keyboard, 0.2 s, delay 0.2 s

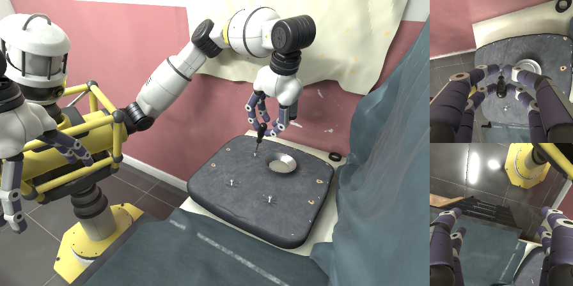R -446 454 445, 0 100 0, 24 0 97, 202, tips 29 -117 235, 29 116 235, -29 116 235, -29 -116 235. L 195 447 755, -3 96 27, 75 20 -64, 11, tips 29 19 235, 29 -18 235, -29 -22 235, -29 24 235. Camera 672, 0 58 82, 100 0 0

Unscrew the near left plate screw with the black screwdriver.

L> a10 r1 w1 i1 q19 l5
